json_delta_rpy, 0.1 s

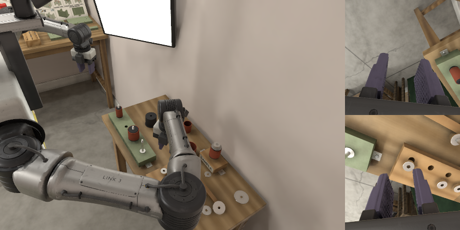R 462 -206 145, 0 0 -100, 57 -82 0, 30. L 350 350 189, 0 0 -100, 70 -72 0, 39. Base. Camera 131 -699 842, 42 61 -67, 85 -53 6

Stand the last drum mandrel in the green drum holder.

{"right": {"position": {"x": 10.2, "y": -22.1, "z": -2.5}}}
